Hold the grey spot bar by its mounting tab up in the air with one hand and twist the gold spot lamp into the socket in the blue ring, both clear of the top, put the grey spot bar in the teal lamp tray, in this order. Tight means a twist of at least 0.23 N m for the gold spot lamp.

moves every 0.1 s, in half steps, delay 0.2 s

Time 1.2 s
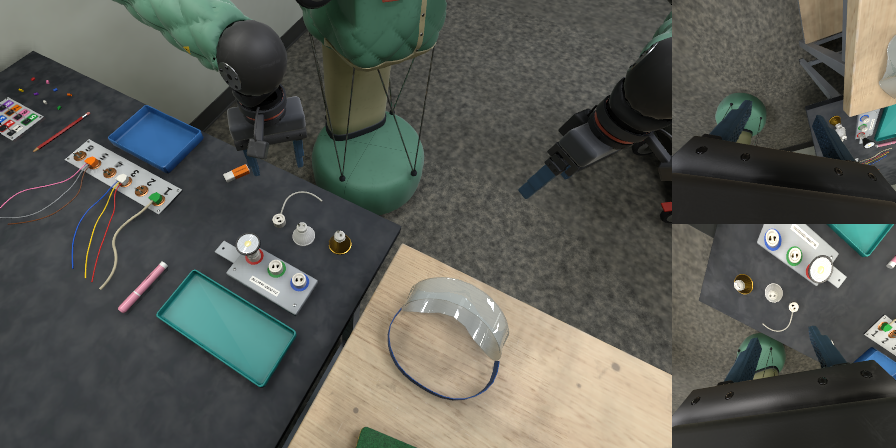C560 R475632350499600500402499479067e382551432 L582626336479597507414485451085e667594434

R583540462499514498491e594464418 L503514497506492516495
R575546468498512499500e589478422 L503512497506494516500
R561558475498510499500e575496429 L502516494504494516500
R538568483e555510440 L502514494505492514500
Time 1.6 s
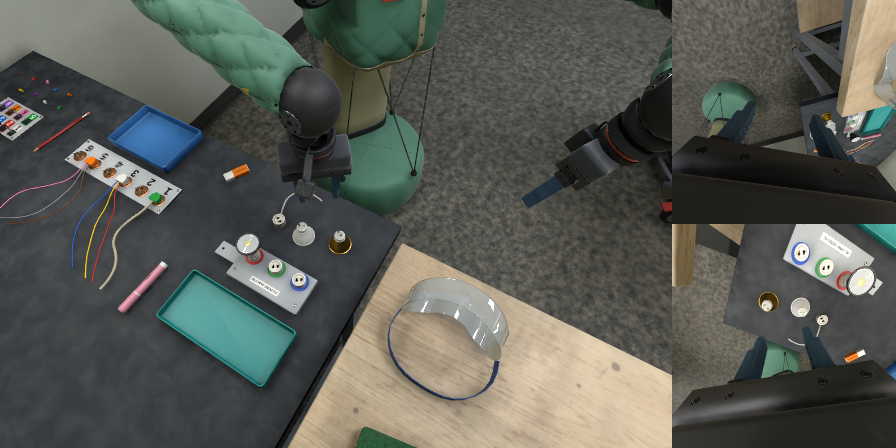C560 R492643342499600501401499490050e400543417 L582630335467594509419477445075e669600434

R516574494499502498500 L502514494505492514500
R502568501 L501512496505494514500
R499550502 L502506499503496511500
R501528502 L502504501502496507500
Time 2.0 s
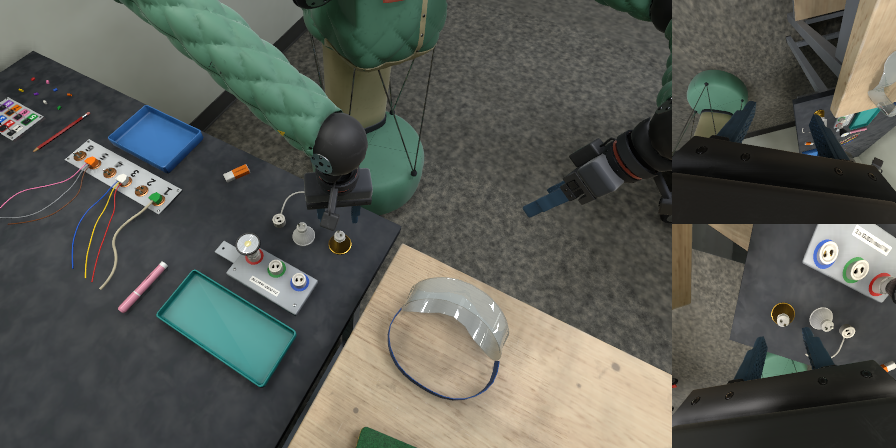C560 R497659339500600501400500492050e407546409 L582633333457590511425471440075e670606434

R501508504
L501496502
R499496502
hold
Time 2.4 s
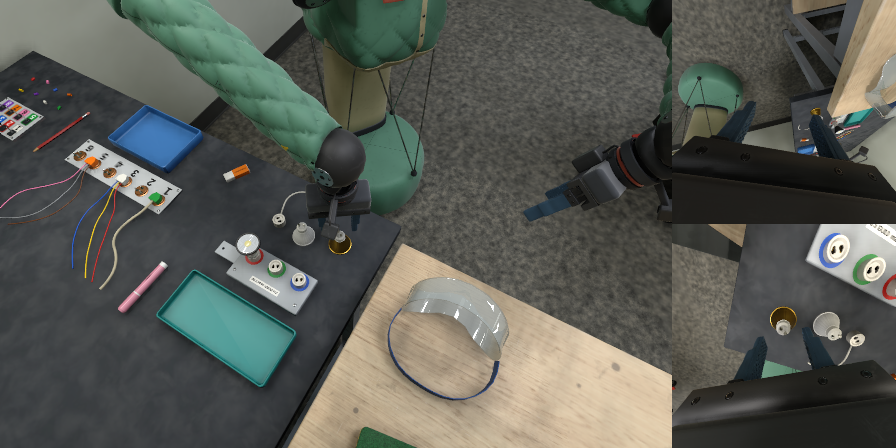C560 R497663339500600500400500492050e407547407 L582634332454588511427470439075e671608434

hold
R501496502
R501492504 L501494504
L500494506
hold
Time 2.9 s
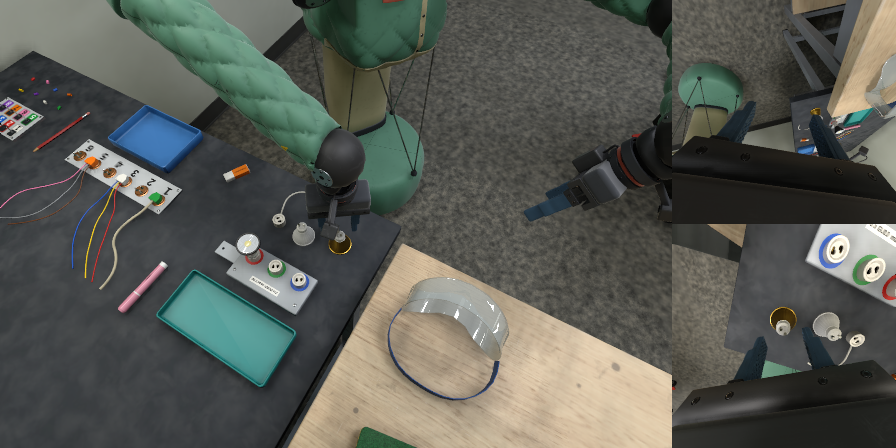C560 R497663339500600500400500492050e407547407 L582634332454588511427470439075e671608434

hold
R501498502500500500497
R501504502499496502500
R501510502499492502500
R501518502498488499496
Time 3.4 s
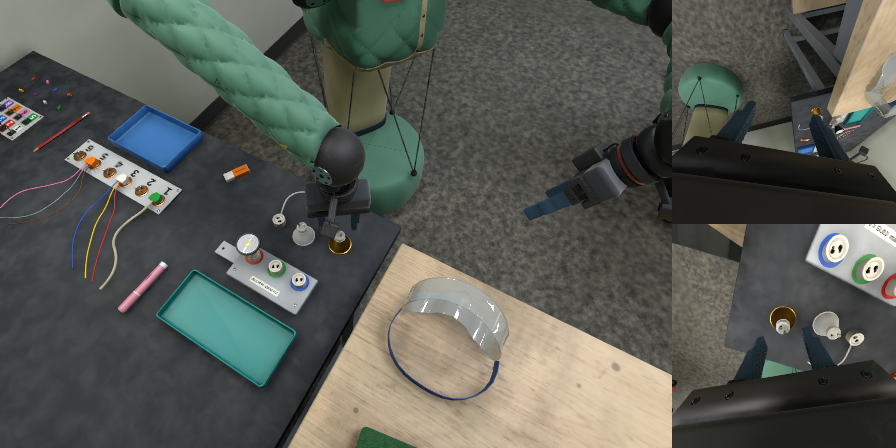C560 R497663339500600500400500492050e407547407 L582634333454588511427470439075e671608434

R501522502498484499495
R499524502500482500500
R499524502500482500500
R501520502500486500500
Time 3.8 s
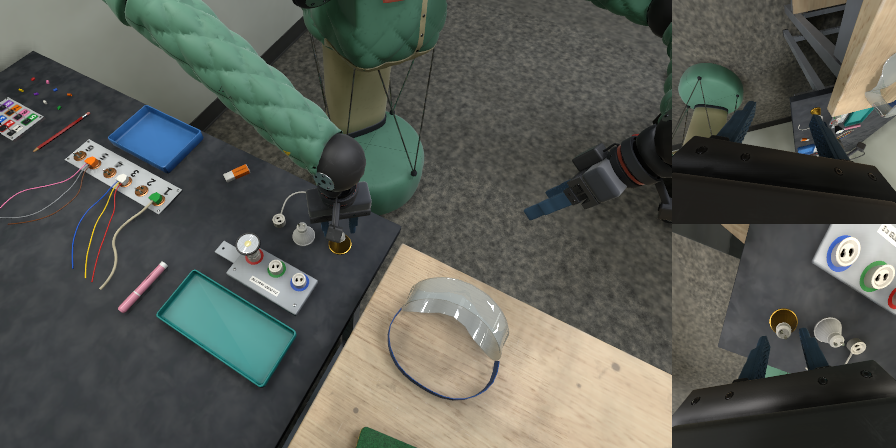C560 R497668339500600500402500481042e408550405 L582634333454588511427470439075e671608434

R501514502500490500500
R501506502
R501500502500498500497
R499496502500500500497
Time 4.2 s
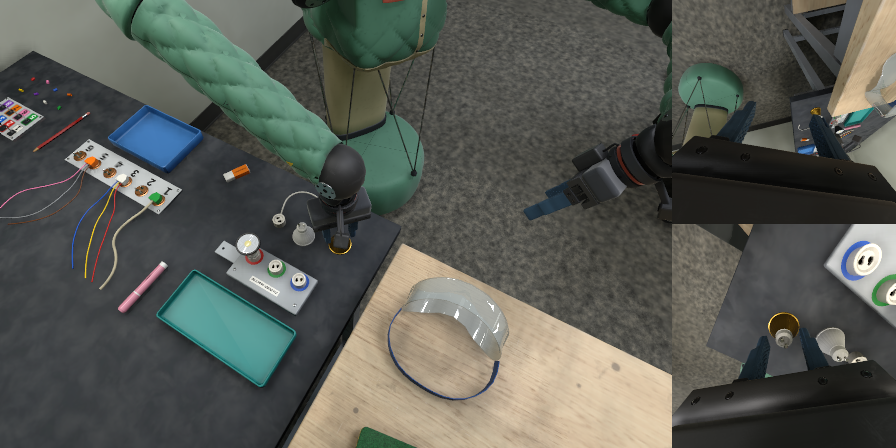C560 R497672339500600500404500472042e408552403 L582634333454588511427470439075e671608435

hold
R499496502498500499460
R501496502
hold
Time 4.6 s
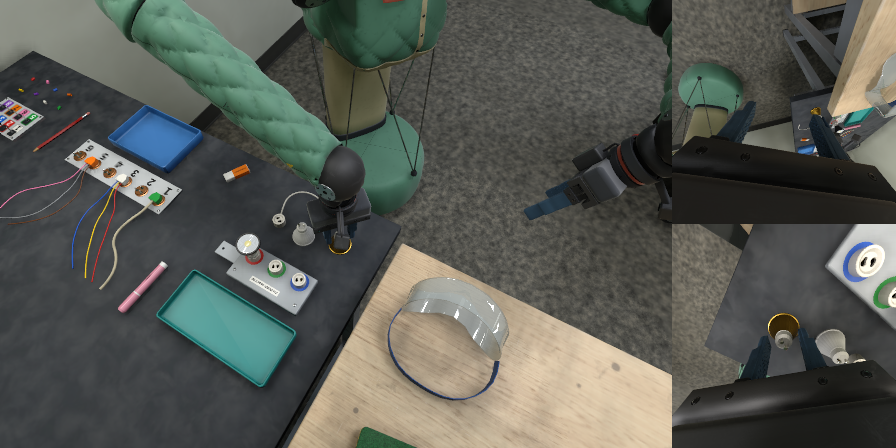C560 R497672339500600500404500472029e408552403 L582634333454588511427470439075e671608435

hold
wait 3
R501472504 L488492505500498506500
R501444504 L473486509503496511500
R499416504501502496500 L457482513504494516500
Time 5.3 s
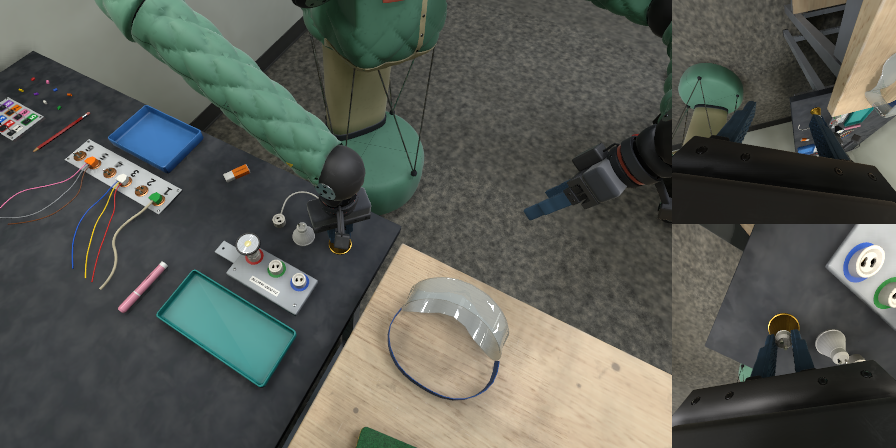C560 R497672339500600500404500472022e407552404 L582634333454588511427469439075e671609434

R498402506503502490500 L446480517506492518500
R500418508505504481500 L443478518507490520500
R499442510508508471500 L442478516508490523500
R499458510509512467500 L443478514506490522500
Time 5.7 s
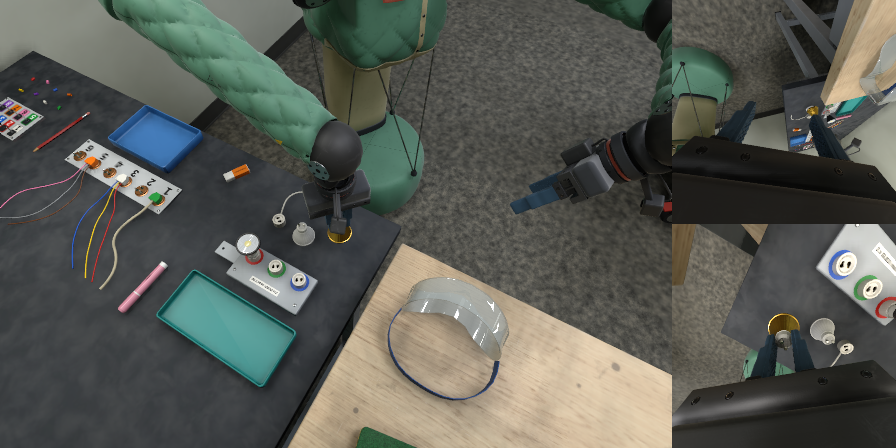C560 R497654340505600500404505473022e398552412 L572631335443581512435464434075e670613434

R499460510507512465500 L442478516507490520500e486526490
R501458513507510465500 L444476516507490520500e484528490
R498456514507510467500 L444474516506490522500e484532490
R499456512507510467500 L443478518508492523500e482534489
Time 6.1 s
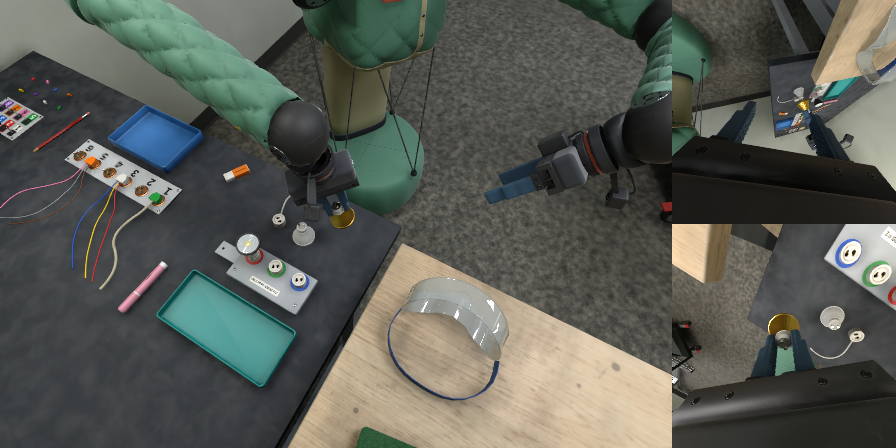C560 R497646342530595505407530482022e383566419 L559626338430571511446458427075e669617433

R499458512509510465500 L444476516508492523500
R499456512509510465500 L444474514506490522500
R497456512507510465500 L446478515507490520500
R497456512507510465500 L446476515507490520500
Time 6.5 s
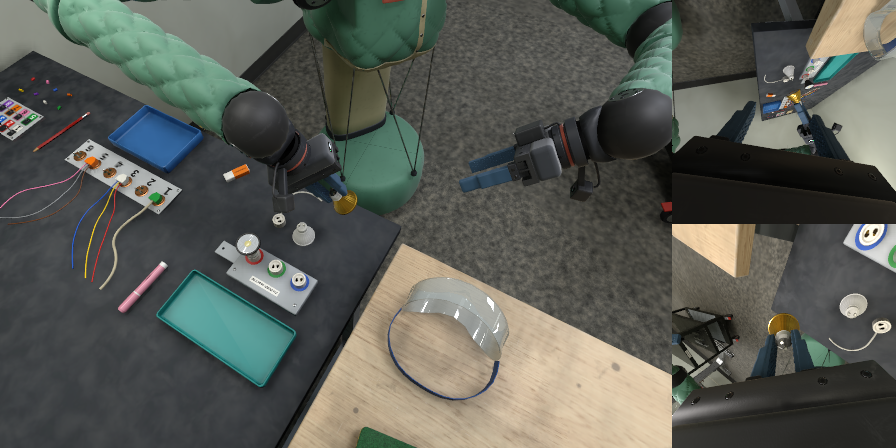C560 R496637344554584507416554491022e371583425 L547622341419558510459455421075e667623432

R497456512507510465500 L444474516506490522500
R497454512507510465500 L444476516506490522500
R497454512507510465500 L444476514506490522500
R497454512509510465500 L444474514506490522500
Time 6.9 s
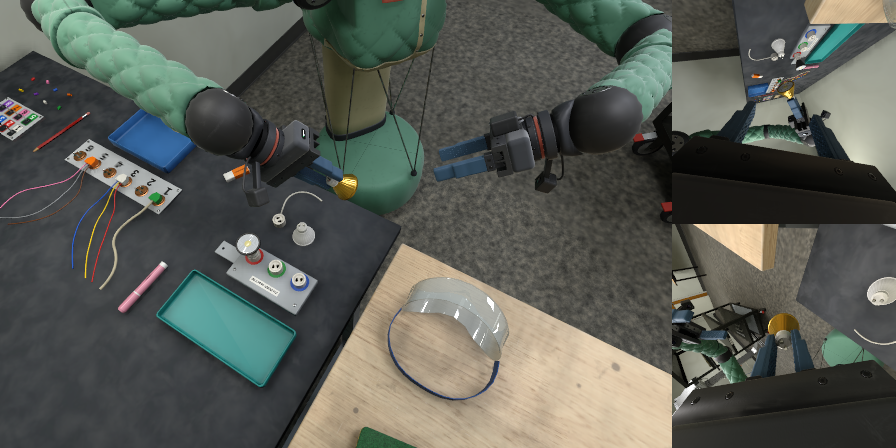C560 R495628346574567506433574500022e364604431 L535617344410544506472454416075e665630431

R495454511509510465500 L446476515507490520500
R495452511507510465500 L448476515507490520500
R494454513507510465500 L446476515506492522500
R494452513507510467500 L446476515506492522500e468530487
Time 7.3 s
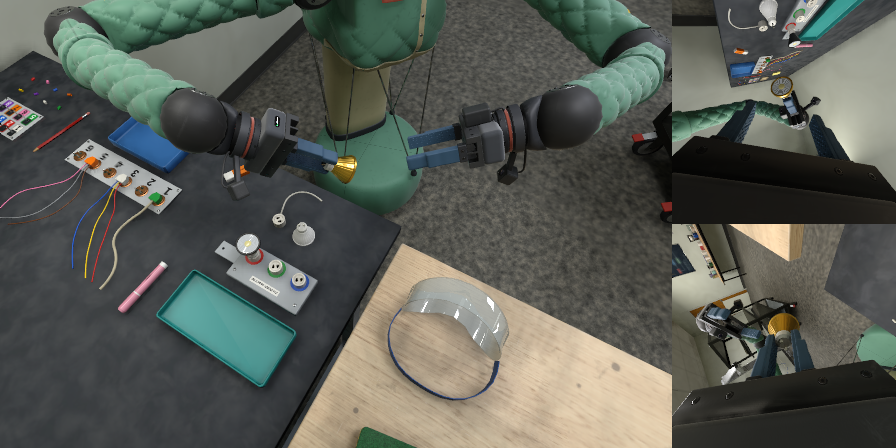C560 R494618347589545503455589510022e360623436 L522612346404529501486455412075e661636429

R493454511507510467500 L449476513507490520500e473526491
R495460509506508470500 L460478512506492518500
R498472508504506478500 L470484511505494514500
R500482506 L484490506
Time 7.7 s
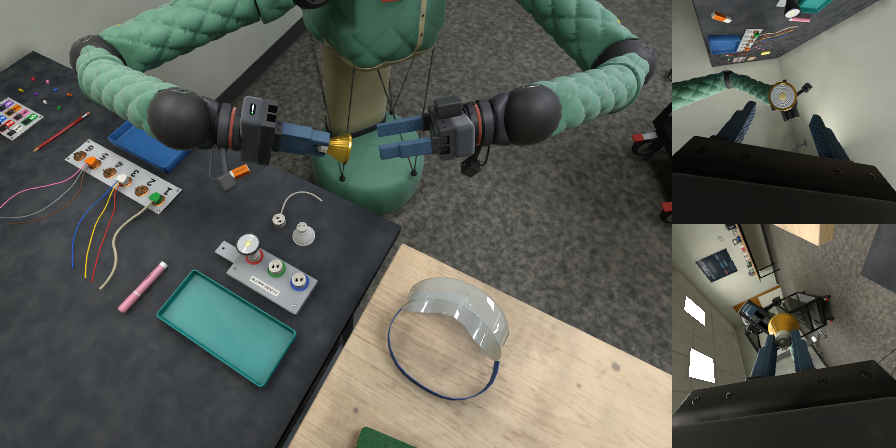C560 R493609349598521498480596518021e360639440 L511608349401515495498459409075e657641428

R501492504501500496500 L497494503
hold
hold
R499496504
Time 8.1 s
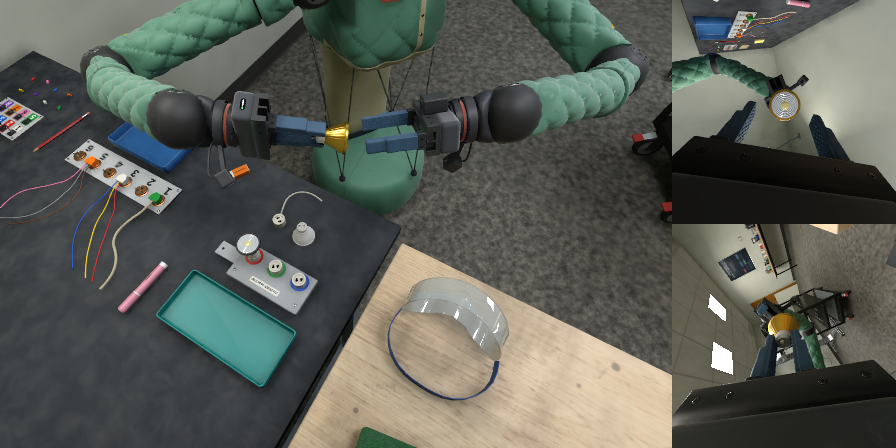C560 R492606349599514496487597520021e361642440 L508607349401510494502460408075e656642427

hold
R500496506
hold
hold
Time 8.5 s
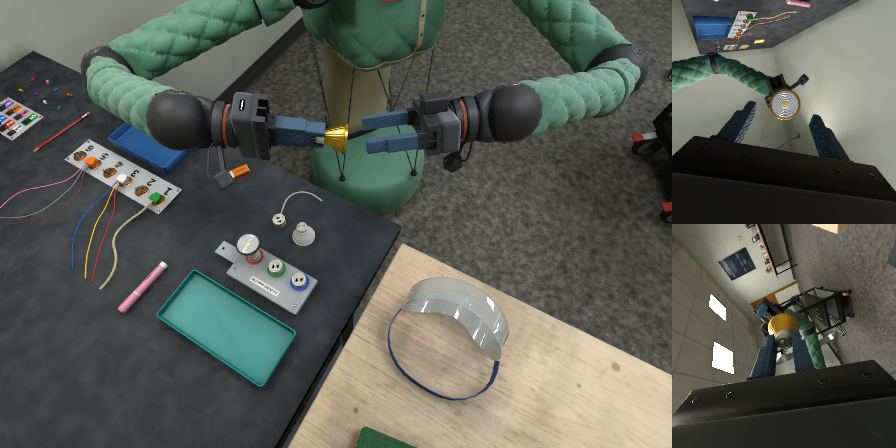C560 R492606349599514496487597519021e361643441 L508607349401510494502460408075e656642427

hold
L485498502499500502497
L470500502499500502494
L454502500500500500500
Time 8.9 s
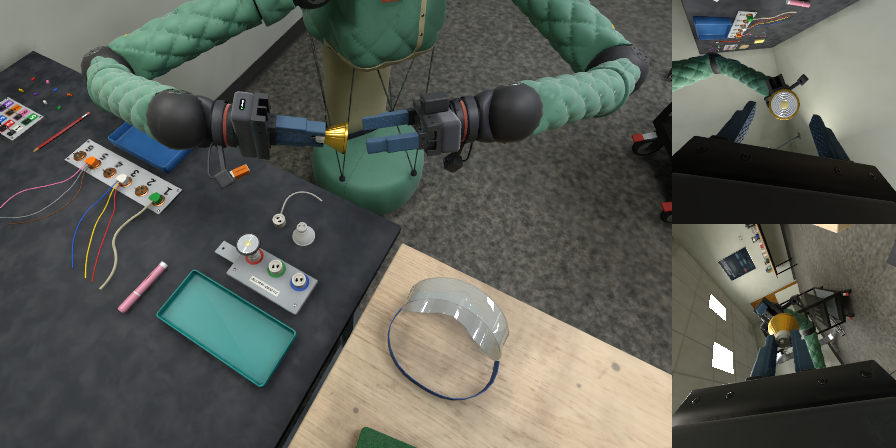C560 R492606349599514496487597519021e361643441 L507607349401510494502460408075e655642427

L446502500500500500496
L450502501
L465500501
L484498500500498500500
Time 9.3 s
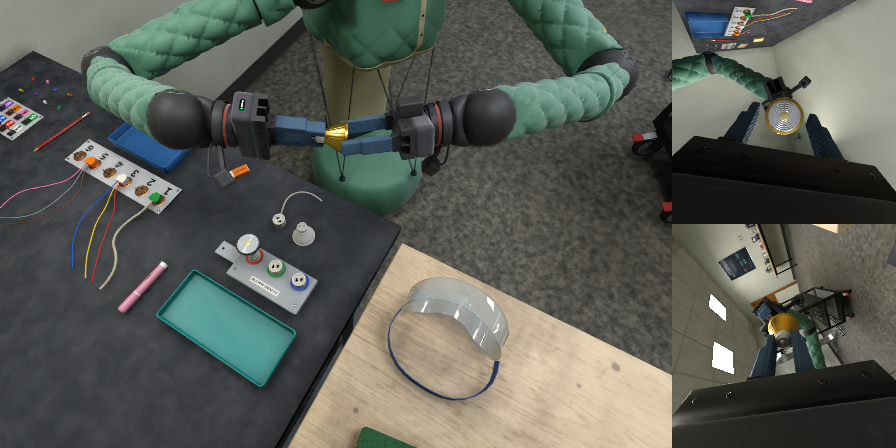C560 R492606349599514496487597520021e361643441 L496608349401510494502460408065e647642423

L495496503
hold
L501496504500500500460
L501496504500500500460
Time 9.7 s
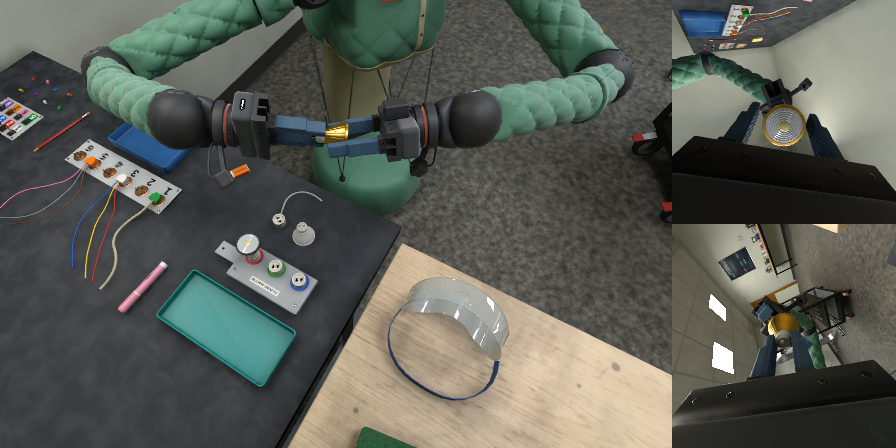C560 R492606349599514496487597519021e361643441 L494608348401510493502461408065e646641422

L501496502500500500460
L501496504500500500490
L501496504500500500490
L501496504500500500490
hold
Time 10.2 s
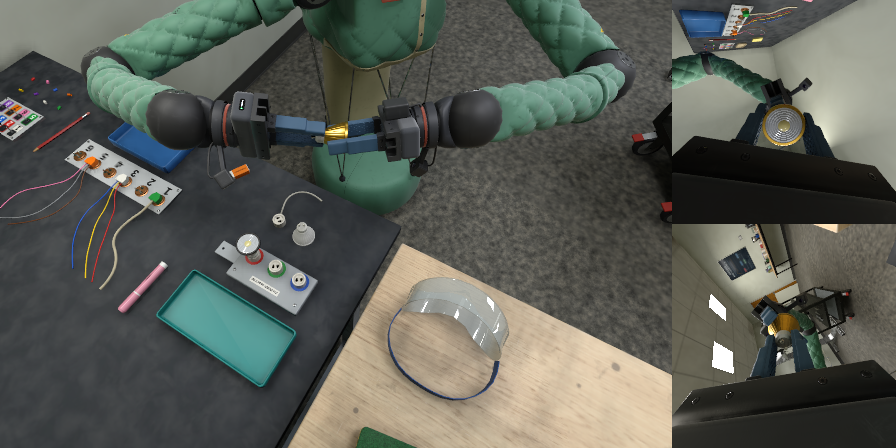C560 R492606349599514496487597520021e361643441 L494608348401510493503461408049e646641422

hold
hold
hold
R501496504500502500525
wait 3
R491496504
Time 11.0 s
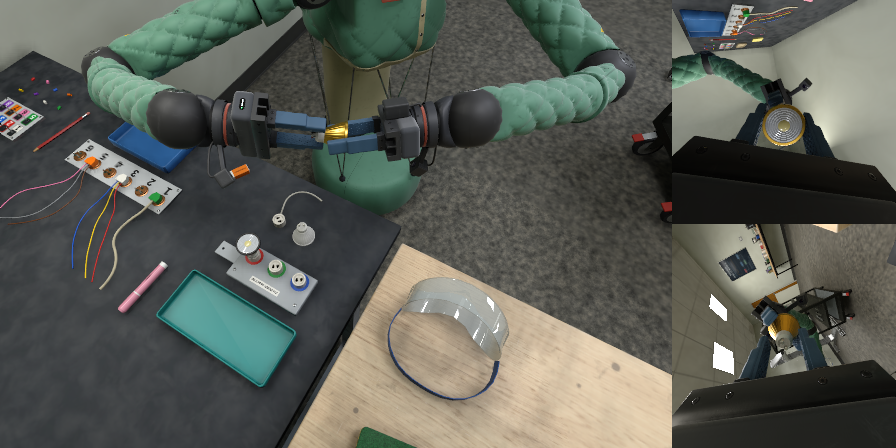C560 R492606349599514496487597520046e361643441 L493608349401510493502461408049e646641422

R474494503
R458496503497496503500
R445502504494492509500e500510506
R446512502488488515500
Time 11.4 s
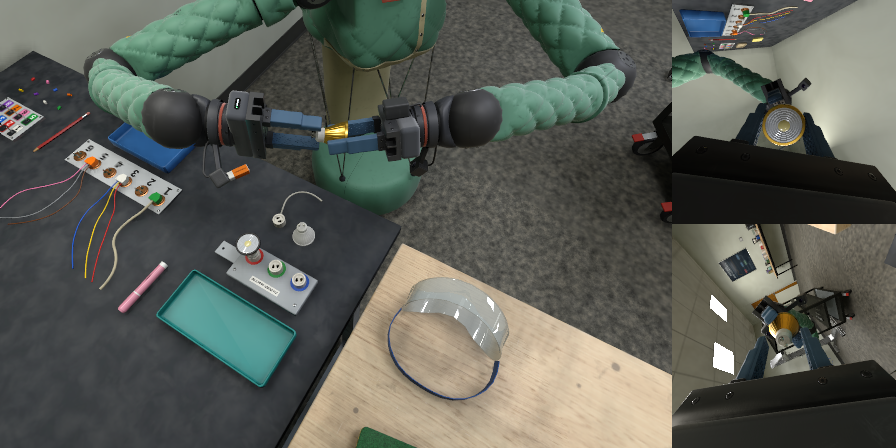C560 R488606349599514496487597520046e361647442 L494608349401510493502461408049e646641422

R461526498484482523500
R472532495481480526500 L503496503497502497500
R474534495483480526500 L503496503494506490500
R472534497483478526500 L501496504489510480500
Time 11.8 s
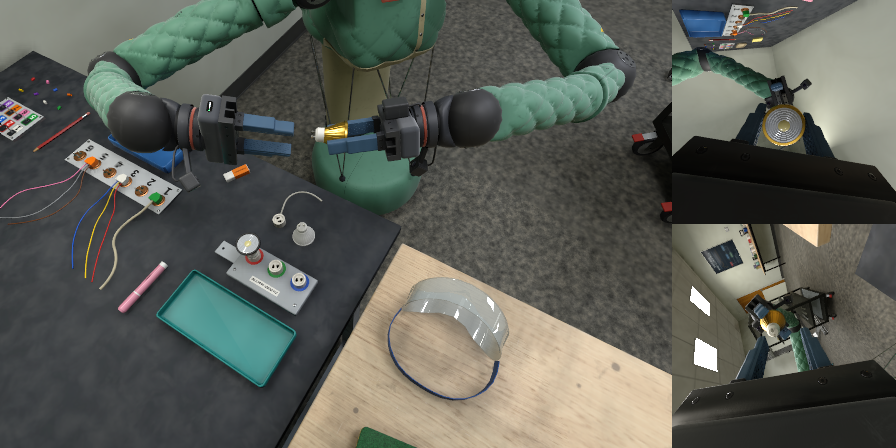C560 R478611349596527504473596508046e361645442 L494608349401510493502461408049e646641422

R470534496481478526500 L498498506484512473500
R470534494481480526500 L501498504483512471500
R470534494480480528500 L503498503482514468500
R470534494483480526500 L505498503482514468500
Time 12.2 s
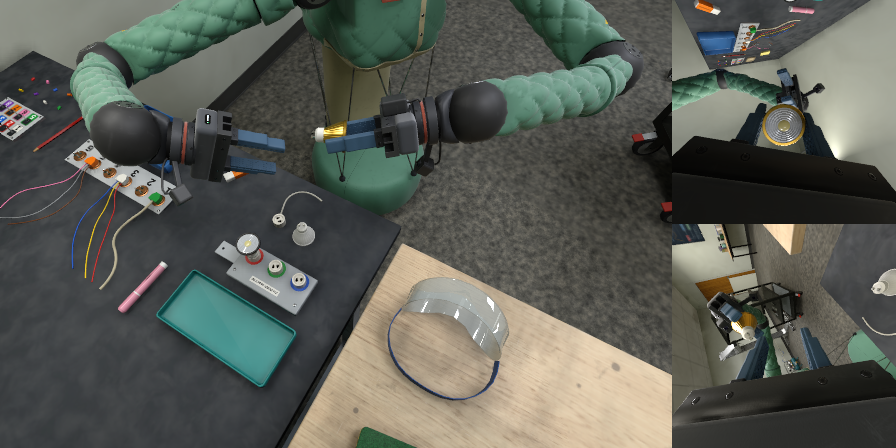C560 R471619347588546514455589489046e360636439 L493608349403525499489453412049e644630420

R469534494483480526500 L505496503482516468500
R469534494480480528500 L503496503484514469500
R469534492480478528500 L503496503484514469500e466434489
R469532492483478526500 L506496502481514470500
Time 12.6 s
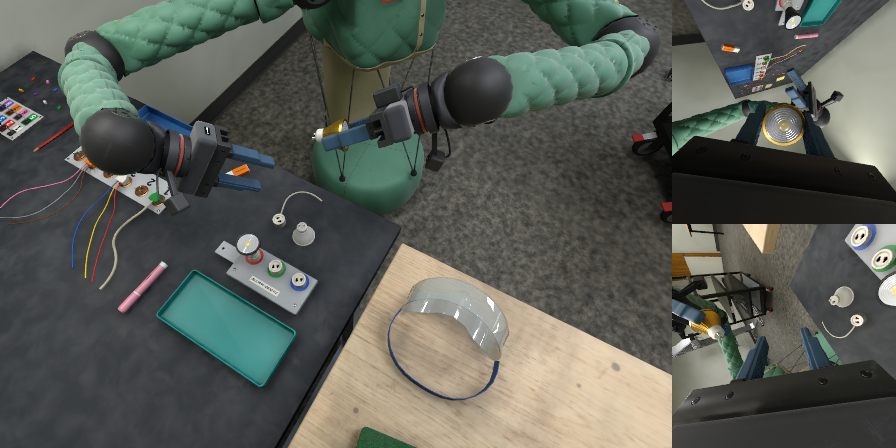C560 R465627345575564518442576470046e360628437 L494609349412547505467447422049e641615418

R469534492483480526500 L508496502481516470500
R469534492480480528500 L506498502482514468500
R467532491480480528500 L506496502482514468500
R467530491481480526500 L506494502482514468500
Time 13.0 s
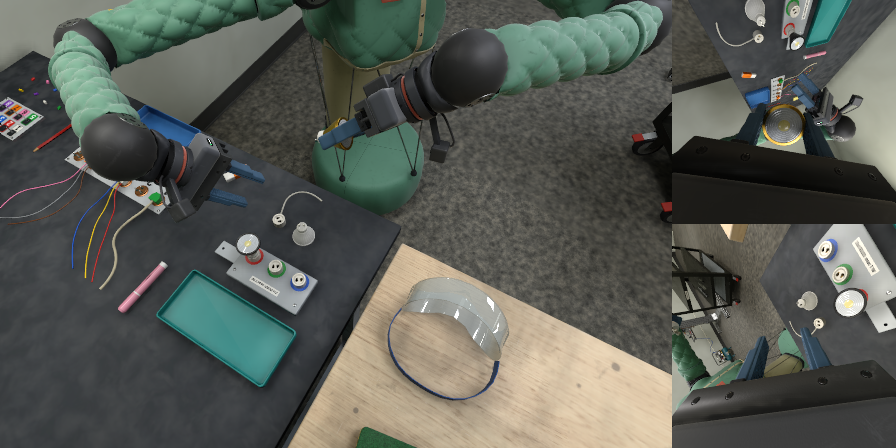C560 R458636342557580519435558451046e361621435 L495609349425566506447447434049e635601417

R467532491481480526500 L508494500482514468500
R468532489481478526500 L508496500482514468500
R468530489481480526500 L509494498482514468500
R466530489480480528500 L506494500482514468500
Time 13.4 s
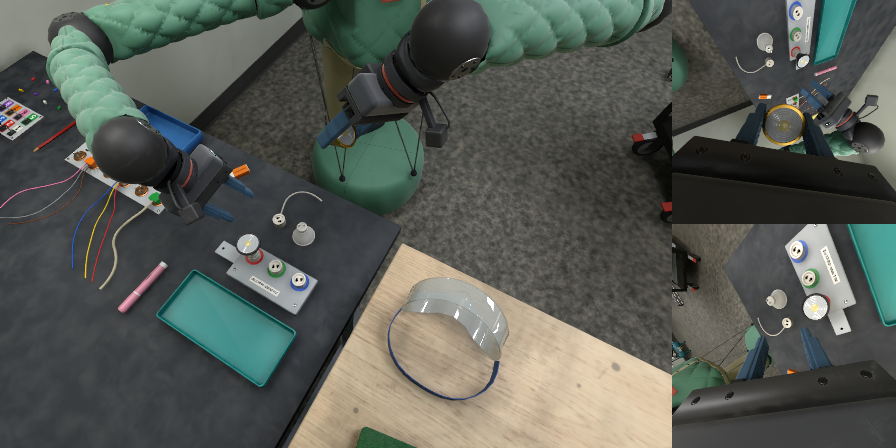C560 R450643339538591514435537434046e361618435 L496609348444583503429453447049e629588417

R466530489480480528500 L506492500482514468500
R468532489483480526500 L508492500481514470500e453450504
R468538487483480526500 L509492498481516470500
R475552491484484521500 L509492496484514469500
